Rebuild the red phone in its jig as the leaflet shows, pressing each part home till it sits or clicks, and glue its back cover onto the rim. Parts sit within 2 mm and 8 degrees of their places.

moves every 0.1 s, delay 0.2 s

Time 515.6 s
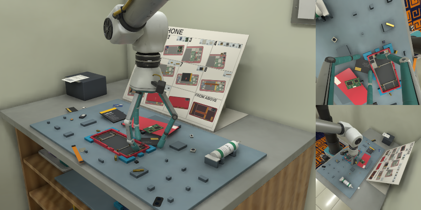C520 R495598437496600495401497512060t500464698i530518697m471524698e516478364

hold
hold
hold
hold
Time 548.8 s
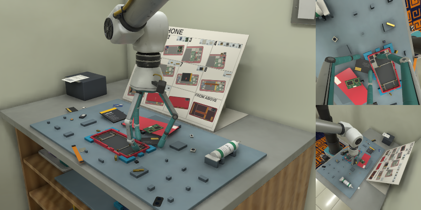C520 R495598437496600495401497511060t500464698i532519697m472524698e516478364

hold
hold
hold
hold
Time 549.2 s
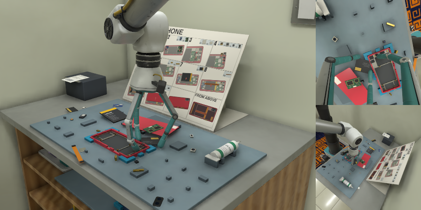C520 R495598437496600495401497511060t500464698i532519697m472524698e516478364

hold
hold
hold
hold
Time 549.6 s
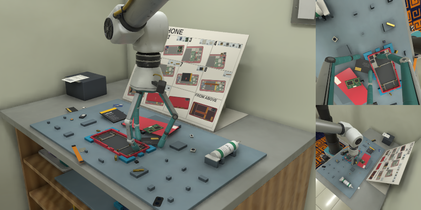C520 R495598437496600495401497511060t500464698i532519697m472524698e516478364

hold
hold
hold
hold
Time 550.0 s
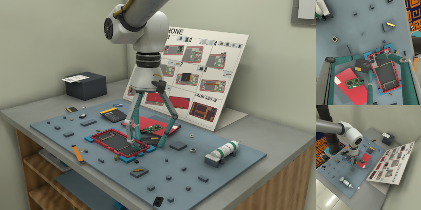C520 R495598437496600495401497511060t500464698i532519697m472524698e516478364

hold
hold
hold
hold
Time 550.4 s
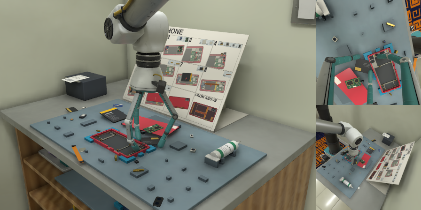C520 R495598437496600495401497511060t500464698i532519697m472524698e516478364

hold
hold
hold
hold
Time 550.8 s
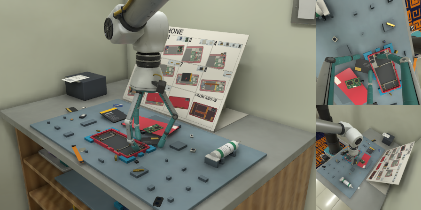C520 R495598437496600495401497511060t500464698i532519697m472524698e516478364

hold
hold
hold
hold
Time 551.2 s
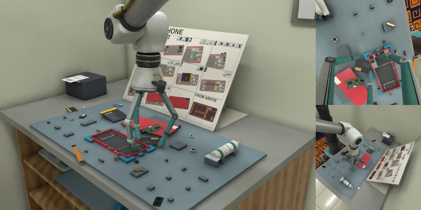C520 R495598437496600495401497511060t500464698i532519697m472524698e516478364

hold
hold
hold
hold
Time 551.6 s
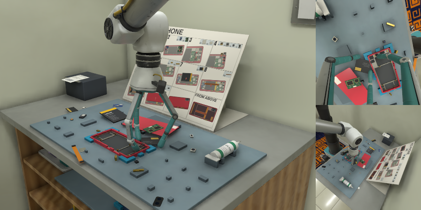C520 R495598437496600495401497511060t500464698i532519697m472524698e516478364

hold
hold
hold
hold
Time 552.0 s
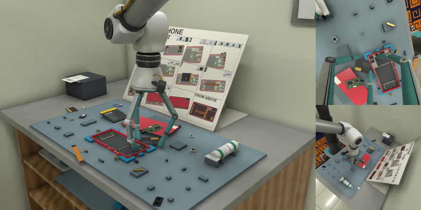C520 R495598437496600495401497511060t500464698i532519697m472524698e516478364

hold
hold
hold
hold
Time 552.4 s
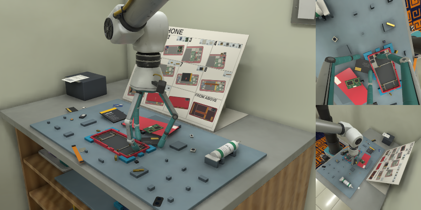C520 R495598437496600495401497511060t500464698i532519697m472524698e516478364

hold
hold
hold
hold
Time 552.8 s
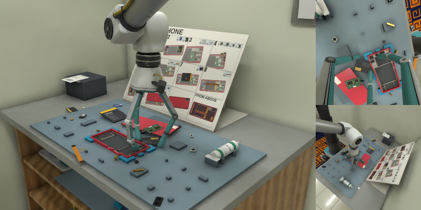C520 R495598437496600495401497511060t500464698i532519697m472524698e516478364

hold
hold
hold
hold
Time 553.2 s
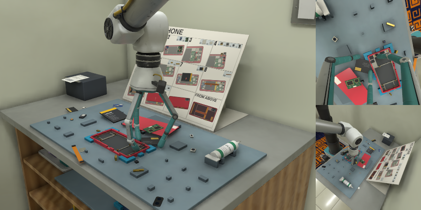C520 R495598437496600495401497511060t500464698i532519697m472524698e516478364

hold
hold
hold
hold
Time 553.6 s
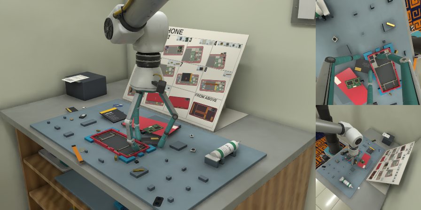C520 R495598437496600495401497511060t500464698i532519697m472524698e516478364

hold
hold
hold
hold
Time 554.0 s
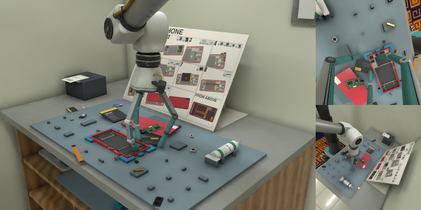C520 R495598437496600495401497511060t500464698i532519697m472524698e516478364

hold
hold
hold
hold
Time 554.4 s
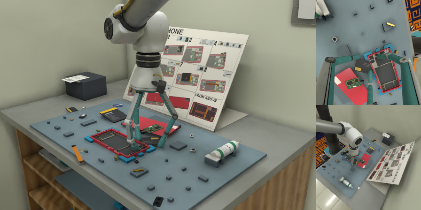C520 R495598437496600495401497511060t500464698i532519697m472524698e516478364

hold
hold
hold
hold
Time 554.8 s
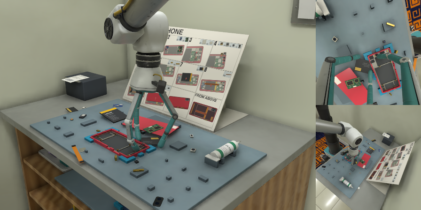C520 R495598437496600495401497511060t500464698i532519697m472524698e516478364

hold
hold
hold
hold
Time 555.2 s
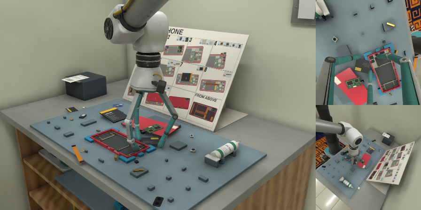C520 R495598437496600495401497511060t500464698i532519697m472524698e516478364

hold
hold
hold
hold
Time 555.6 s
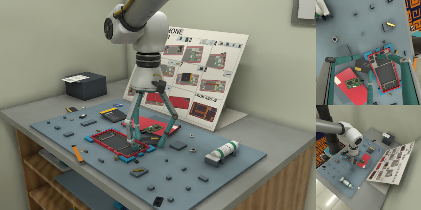C520 R495598437496600495401497511060t500464698i532519697m472524698e516478364

hold
hold
hold
hold
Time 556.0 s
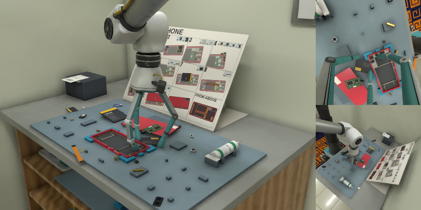C520 R495598437496600495401497511060t500464698i532519697m472524698e516478364

hold
hold
hold
hold
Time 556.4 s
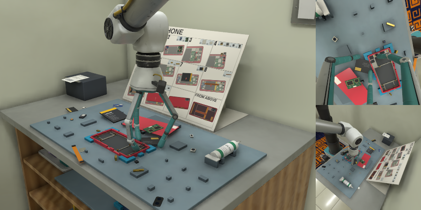C520 R495598437496600495401497511060t500464698i532519697m472524698e516478364

hold
hold
hold
hold
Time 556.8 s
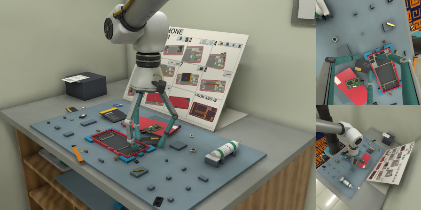C520 R495598437496600495401497511060t500464698i532519697m472524698e516478364

hold
hold
hold
hold
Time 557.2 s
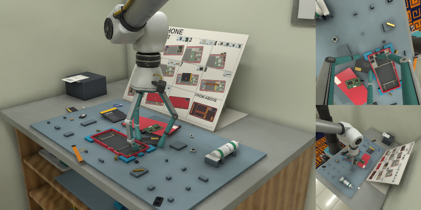C520 R495598437496600495401497511060t500464698i532519697m472524698e516478364

hold
hold
hold
hold
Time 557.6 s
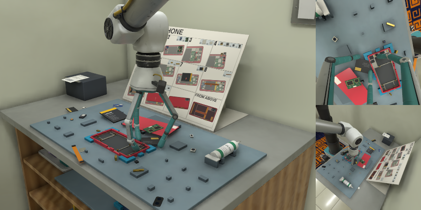C520 R495598437496600495401497511060t500464698i532519697m472524698e516478364

hold
R501510503
hold
hold
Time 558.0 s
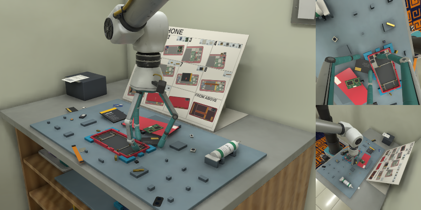C520 R495598437496600495401497511060t500464698i532519697m472524698e516478364

hold
hold
hold
hold
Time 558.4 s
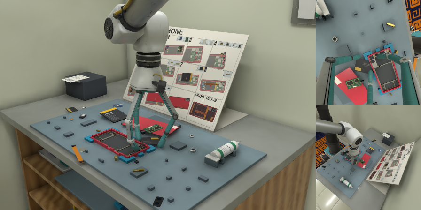C520 R495598437496600495401497511060t500465698i532519698m472524698e516478364

hold
hold
hold
hold
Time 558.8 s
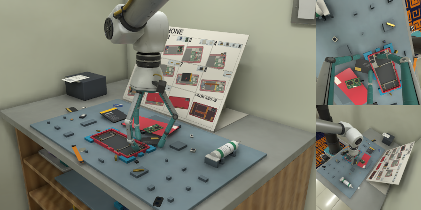C520 R495598437496600495401497511060t500465698i532519698m472524698e516478364

hold
hold
hold
hold
